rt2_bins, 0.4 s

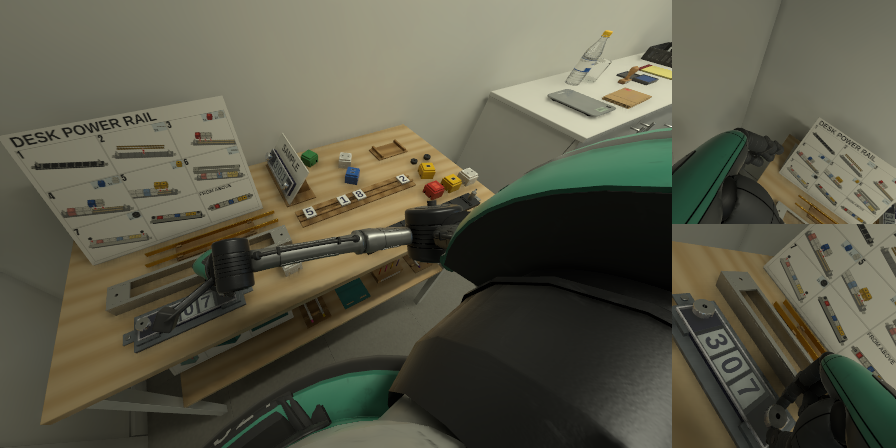R 396 18 40, 1 0 -100, 95 30 1, 10, tips 14 29 125, 16 62 126, 6 45 69, -10 41 62, -21 41 55. L 382 328 486, 34 -75 -57, -79 -55 25, 96, tips 15 12 123, 21 -106 124, 4 -106 125, -13 -107 122, -28 -104 102. Base. Head -34 49. Camera 83 -44 537, 51 -37 -78, -57 -82 2

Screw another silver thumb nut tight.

0 128 128 128 128 128 128 211 122 119 130 131 137 130 128 128 128 128 128 128 128 128 128 128 128 128 128 128 128 0 128 128 128 128 128 128 128 128 128 128 128 128 128 128 128 128 128 128 128 128
